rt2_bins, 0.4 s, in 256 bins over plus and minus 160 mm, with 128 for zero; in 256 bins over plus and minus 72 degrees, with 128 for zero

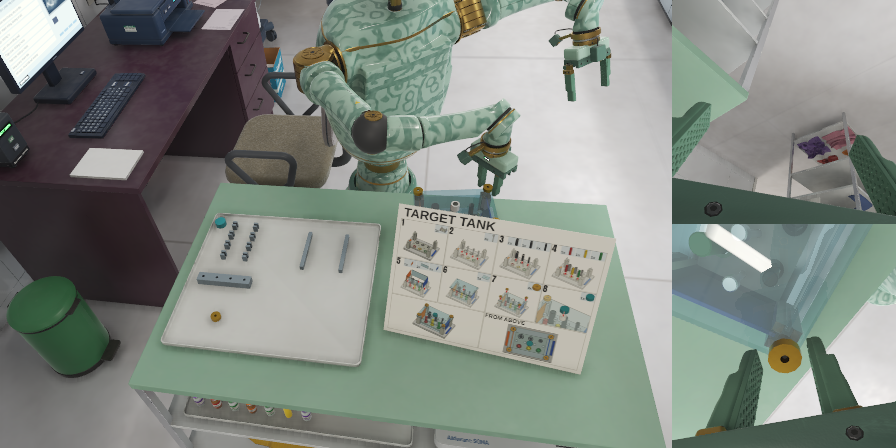R 484 15 115, 0 3 -100, -99 -13 -1, 36. L 428 378 231, 38 0 -92, 0 100 0, 110. Base. Camera 1189 -738 1056, -62 28 -73, 49 87 -8

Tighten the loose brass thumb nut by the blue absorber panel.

0 127 128 128 128 128 213 171 128 128 128 128 128 128 0 128 128 128
